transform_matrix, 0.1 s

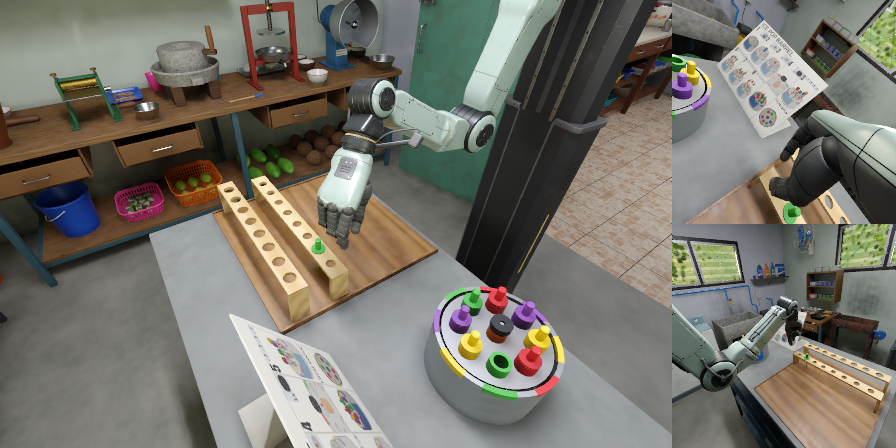R 602 150 187, -1 1 -100, 81 59 0, 17, tips 20 31 148, 20 81 150, 8 52 89, -13 48 80. Camera 840 594 648, -32 -69 -65, -90 43 0
matrix: -0.589 0.808 -0.005 0.602 0.808 0.589 0.011 0.150 0.012 0.002 -1.000 0.187; gripper: 0.017; thumb: 0.020 0.031 0.148; index: 0.020 0.081 0.150; middle: 0.008 0.052 0.089; ring: -0.013 0.048 0.080

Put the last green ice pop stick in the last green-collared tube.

matrix: -0.553 0.833 -0.006 0.624 0.833 0.553 0.001 0.104 0.004 -0.004 -1.000 0.179; thumb: 0.019 0.031 0.148; middle: 0.008 0.053 0.089; ring: -0.013 0.049 0.079
